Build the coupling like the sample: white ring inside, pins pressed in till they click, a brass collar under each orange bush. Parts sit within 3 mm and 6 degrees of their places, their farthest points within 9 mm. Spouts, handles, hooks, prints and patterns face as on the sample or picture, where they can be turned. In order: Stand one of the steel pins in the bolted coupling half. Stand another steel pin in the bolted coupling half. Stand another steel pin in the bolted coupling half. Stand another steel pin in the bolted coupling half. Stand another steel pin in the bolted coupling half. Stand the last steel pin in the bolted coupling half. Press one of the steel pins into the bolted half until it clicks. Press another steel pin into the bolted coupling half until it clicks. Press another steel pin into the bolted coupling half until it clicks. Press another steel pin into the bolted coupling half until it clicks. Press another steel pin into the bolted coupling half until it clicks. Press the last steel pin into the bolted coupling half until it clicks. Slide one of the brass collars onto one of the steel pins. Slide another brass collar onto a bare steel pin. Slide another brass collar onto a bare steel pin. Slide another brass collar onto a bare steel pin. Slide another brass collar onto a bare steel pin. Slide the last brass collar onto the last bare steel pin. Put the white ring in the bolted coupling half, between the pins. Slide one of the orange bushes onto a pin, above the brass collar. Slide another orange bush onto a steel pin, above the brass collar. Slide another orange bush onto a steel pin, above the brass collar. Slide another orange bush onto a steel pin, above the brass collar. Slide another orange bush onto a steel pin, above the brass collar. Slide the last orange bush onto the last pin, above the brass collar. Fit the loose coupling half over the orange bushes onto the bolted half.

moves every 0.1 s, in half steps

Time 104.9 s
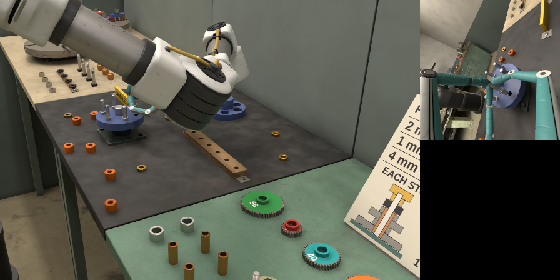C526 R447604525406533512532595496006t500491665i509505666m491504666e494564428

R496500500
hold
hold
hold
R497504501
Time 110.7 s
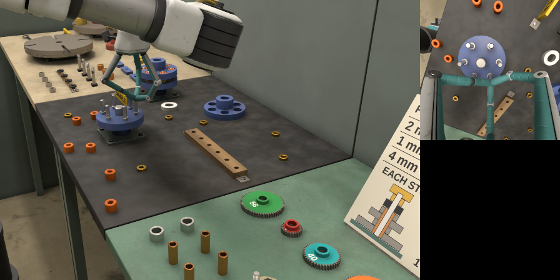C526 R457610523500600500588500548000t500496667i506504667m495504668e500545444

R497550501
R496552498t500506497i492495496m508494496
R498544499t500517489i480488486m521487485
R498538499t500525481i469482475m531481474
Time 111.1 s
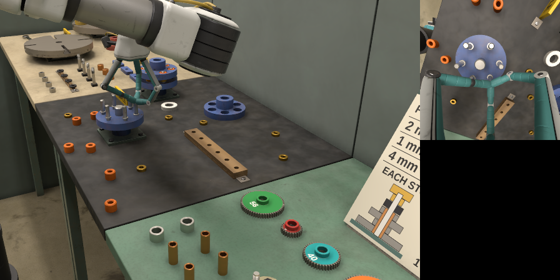C526 R457613523500600501588499548000t500498661i505504663m495504663e500547443

R497512501t500526481i469481475m532480474
R496484503t500525483i469481477m532480476
R488468518i469481478e500480521
R478460536i469481476e495476538
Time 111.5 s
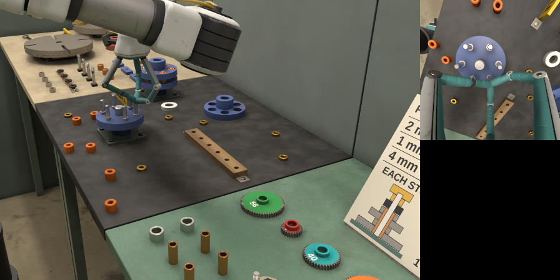C526 R456612524500600500588500548000t500499663i505503664m496504665e499546444

R469470549t500526480m533480473
R467494552m533480472
R474522538
R485538524i469482474
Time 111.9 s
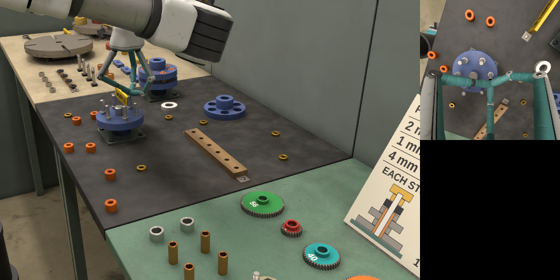C526 R452610532500600499588500548000t500498664i505503665m496503665e497545452

R492546507
R496548500
R497546496
R496536498
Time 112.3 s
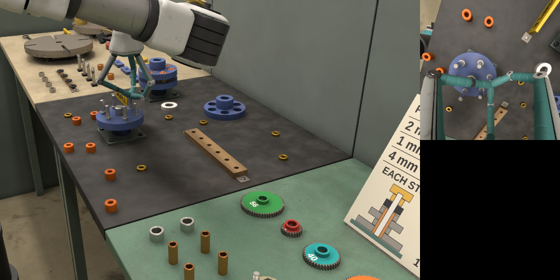C526 R452613533500600501588499548000t500499662i505504663m495504664e496547453

R496512498i469481476m533479474
R494486499t500525482
R475470500
R454462500
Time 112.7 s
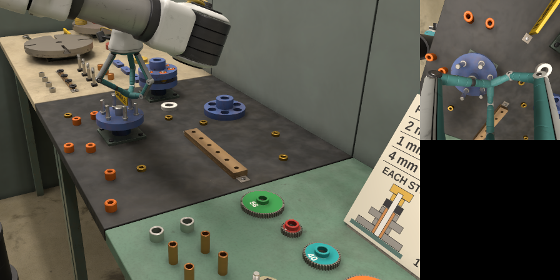C526 R450611533500600500588500548000t500499664i505503665m496503665e495546453

R438472500t500526479i469481473
R435496498
R453522499
R473540499m533480472e491516504
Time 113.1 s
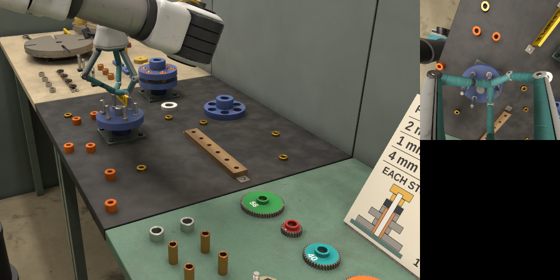C526 R442610533500600500588500548000t500499664i505503665m496503665e493547458

R487546499
R495546497i469481474
R496546498
R498534499t500525481
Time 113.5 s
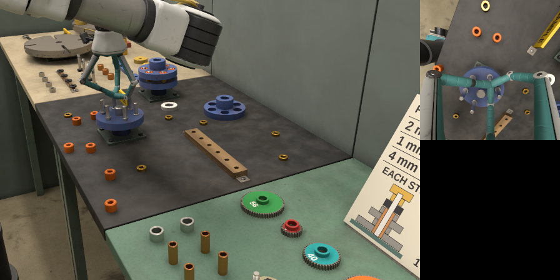C526 R441613533500600501588499548000t500499662i505504663m495504663e493548458

R497512501i469481476m533480474
R496486498
R486470483
R475462466m533480473
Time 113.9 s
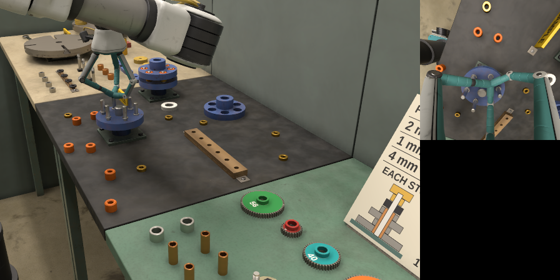C526 R440611532500600500588500548000t500499664i505503664m496503665e492548458

R466472449t500526479i469481474
R466496445
R475522459
R486538476
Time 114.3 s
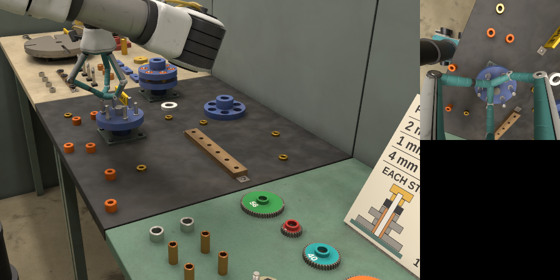C526 R436611524500600500588500548000t500499664i505503664m496503665e494549455

R493546492
R495546497
R496544498
R496534498t500525481
